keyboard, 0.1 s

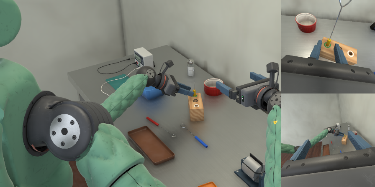R 227 671 1215, -43 7 90, 90 4 43, 110. L 125 1001 1753, 85 50 16, 18 0 -98, 36. Camera 1090, -4 49 87, 100 8 0

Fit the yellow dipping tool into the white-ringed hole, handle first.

L> d6 f2 w1
